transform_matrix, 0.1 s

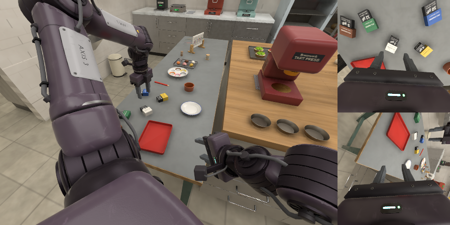R 327 231 160, 12 71 -69, 10 69 72, 45. L 327 652 126, 0 -1 -100, 91 41 0, 56. Camera 99 73 556, 40 61 -68, 84 -55 0
right matrix: -0.987 0.098 0.124 0.327 0.157 0.686 0.710 0.231 -0.015 0.721 -0.693 0.160; gripper: 0.045
left matrix: -0.410 0.912 0.001 0.327 0.912 0.410 -0.008 0.652 -0.008 -0.003 -1.000 0.126; gripper: 0.056

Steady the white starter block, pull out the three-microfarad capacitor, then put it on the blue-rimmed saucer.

right matrix: -0.983 0.098 0.157 0.333 0.185 0.559 0.808 0.262 -0.009 0.823 -0.568 0.137
left matrix: -0.203 0.979 0.003 0.318 0.979 0.203 -0.003 0.674 -0.004 0.003 -1.000 0.092
